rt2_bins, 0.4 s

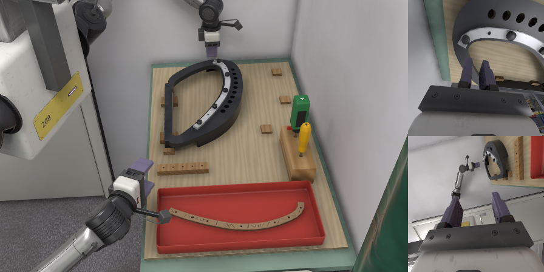R 344 -69 244, 5 99 -14, -1 -14 -99, 60. L 279 647 137, 0 0 -100, 38 -93 0, 17. Base. Camera 738 -718 1084, -25 68 -69, 95 33 -2

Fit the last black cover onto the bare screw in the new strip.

0 128 128 128 128 128 128 93 103 72 175 128 128 128 63 128 128 128
